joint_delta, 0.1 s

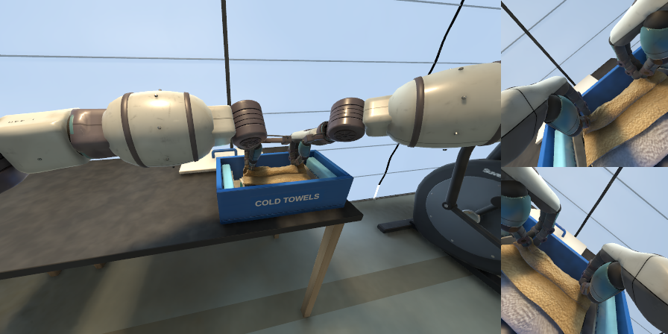R joints -7 120 42 115 62 -43 61, 798 -302 117, 22 0 -98, 97 13 22, 0, tips 20 56 149, 29 67 153, 6 69 153. L joints 137 21 -92 104 50 -77 78, 806 -128 118, 23 0 -97, -96 19 -22, 0, tips 23 -53 151, 31 -73 154, 6 -71 153. Torso joints 252. Base. Head -11 29. Camera 275 -18 407, 86 -17 -48, -20 -98 0

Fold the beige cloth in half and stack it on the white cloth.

R485500502497468510522500t505520491i500483492m501494497 L493498493497477506505500t502475488i498520492m500506497 B500500500 E500500
